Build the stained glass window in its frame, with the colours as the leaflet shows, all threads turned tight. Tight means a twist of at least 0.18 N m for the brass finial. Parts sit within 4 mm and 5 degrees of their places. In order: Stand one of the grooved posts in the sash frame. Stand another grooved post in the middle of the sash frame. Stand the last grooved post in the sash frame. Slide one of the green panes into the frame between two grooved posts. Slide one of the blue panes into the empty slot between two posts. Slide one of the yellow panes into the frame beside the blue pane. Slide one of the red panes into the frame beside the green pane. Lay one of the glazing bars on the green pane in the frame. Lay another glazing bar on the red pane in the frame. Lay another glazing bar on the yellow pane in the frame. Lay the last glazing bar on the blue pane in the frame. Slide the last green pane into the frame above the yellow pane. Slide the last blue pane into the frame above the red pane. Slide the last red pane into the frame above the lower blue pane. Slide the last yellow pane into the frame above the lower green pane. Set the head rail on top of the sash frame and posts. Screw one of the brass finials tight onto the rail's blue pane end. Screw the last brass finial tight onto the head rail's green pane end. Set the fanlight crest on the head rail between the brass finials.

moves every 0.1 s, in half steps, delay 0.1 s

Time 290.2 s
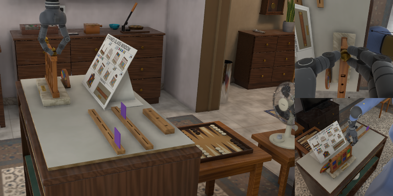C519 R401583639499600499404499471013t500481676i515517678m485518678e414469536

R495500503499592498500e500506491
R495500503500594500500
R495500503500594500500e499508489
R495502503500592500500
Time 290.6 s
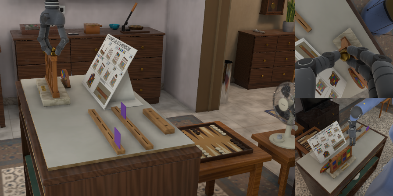C519 R401583639499600499408499540014t500481677i515516677m485518678e414471535

R495500503500592500500e499506489
R495500503500594500500
R494500505500594500500e500506491
R494500505500592500500e500506491
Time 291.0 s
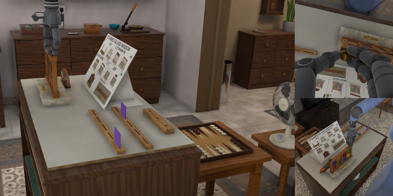C519 R400583638499600500456500590014t500481677i515516677m485518678e414472534

R495500504500592500500e500506491
R495502504500594500500t500507498i500497499m500494498
R494500505500594500500t500502499i500499499m500498499e500508491
R495500504502592499500t500499500i500501500m500501500e496502491
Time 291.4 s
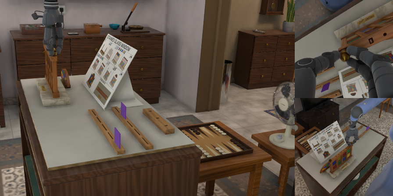C519 R400583639499600500525500597014t500480677i515515677m485517678e415473534

R495502504502578499500t500498500i500502500m500502500e488482494
R495500504500558500500t500497500i500504500m500503500e479456501
R495500503500516500500t500497500i500505500m500504500e471446505
R498500501499472498500t500497500i500506501m500504500
